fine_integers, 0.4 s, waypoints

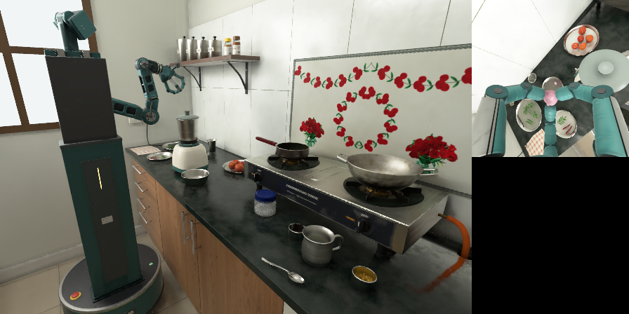R 3 -499 444, -14 -62 -77, -21 78 -59, 20, tips 0 -19 136, 16 9 136, -16 9 135. Base. Camera -1360 104 503, 77 -56 -30, -59 -81 0
260,-49937,44419,2343,-27702,9467,1981,0,-1867,13579,1557,899,13589,-1556,898,13500,0,0,0

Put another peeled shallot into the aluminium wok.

254,-49931,44437,2343,-27702,9469,499,0,-1416,13330,1065,304,13310,-1156,398,13198,-1946,0,0
